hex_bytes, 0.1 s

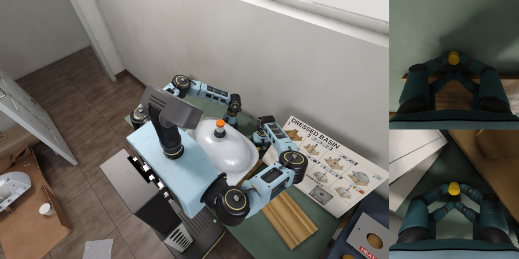R 294 995 581, 0 100 0, -100 0 2, 16, tips 19 -16 131, 19 16 131, -19 7 128, -19 -7 128. L 136 993 709, -10 99 -9, 68 0 -74, 15, tips 19 15 131, 19 -16 131, -19 -7 128, -19 7 128. Base. Camera 1013, -6 81 58, 100 7 0

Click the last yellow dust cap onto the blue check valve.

8007FF6FB800800800FE880080080080080D8018008008008007F28037E0801720800800800FFF800800800800800800800800800800800800800800800
